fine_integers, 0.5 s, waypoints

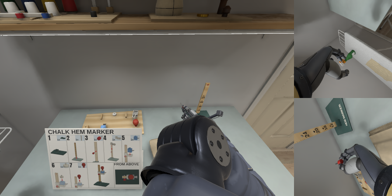R 139 -690 915, 79 -60 9, -12 -29 -95, 6, tips 15 35 124, 24 61 125, 6 52 124, -10 43 56, -22 42 51. L 640 110 1128, 58 73 -37, -58 69 43, 38, tips 15 -20 125, 24 -73 125, 6 -73 125, -10 -40 66, -22 -39 59. Base. Head -63 39. Camera 89 -76 1456, 35 -69 -63, -89 -46 0
13945,-69001,91478,-10810,15242,-19409,582,1497,3542,12357,2366,6054,12545,570,5194,12351,-1002,4324,5563,-2204,4217,5059,64027,10988,112799,-4191,20170,8908,3813,1453,-2009,12453,2415,-7337,12547,598,-7305,12515,-963,-4000,6568,-2160,-3947,5943,0,0,0,-10979,6795

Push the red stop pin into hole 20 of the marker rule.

2941,-74463,91859,-5591,18990,-19487,0,1423,5108,11804,2109,4540,11978,592,4849,12166,-1033,4263,5582,-2151,4173,5077,64038,10987,112789,-4190,20171,8908,3862,1464,-1964,12418,2425,-7385,12561,593,-7350,12526,-969,-4071,6493,-2145,-3948,5949,0,-1,0,-10969,6796
